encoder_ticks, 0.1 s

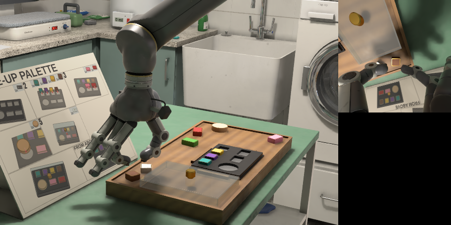R joints 2 50 3 79 -18 60 -71, 716 6 73, 1 2 -100, 56 83 2, 30, tips 0 -28 158, 30 124 157, 0 25 160, -30 125 157. Torso joints 805. Camera 312 1123 548, 27 -92 -29, -95 -29 4
2073,2612,2086,2942,1847,2732,1238,30,0,-28,158,30,124,157,0,25,160,-30,125,157,805

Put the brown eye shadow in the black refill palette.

2071,2621,2090,2938,1843,2719,1227,30,0,-28,158,30,124,157,0,25,160,-30,124,157,805
